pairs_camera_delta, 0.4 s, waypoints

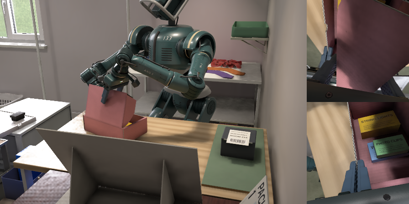R -196 33 1475, 60 77 -20, -61 27 -75, 2. L -184 -17 1325, -34 76 55, -62 26 -74, 71. Base. Camera 594, -2 -94 -34

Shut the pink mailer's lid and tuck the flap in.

R: position x=+0 y=+0 z=+0 rotation rx=+0.0 ry=-0.4 rz=-0.1 grip=-2 | L: position x=+2 y=+16 z=+6 rotation rx=-4.3 ry=+2.3 rz=-6.1 grip=-1 | base forward=+0 left=+0 turn_left=+0.0
